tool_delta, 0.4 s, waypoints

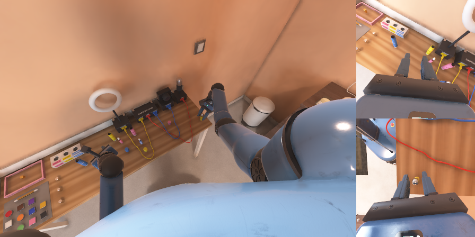R 165 801 523, -33 90 -30, -67 0 74, 34. L -373 645 215, -62 64 45, 58 0 81, 31. Base. Camera 1656, 0 85 53, 100 0 0

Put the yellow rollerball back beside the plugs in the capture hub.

R494500511501499500500 L500500500 B500500500
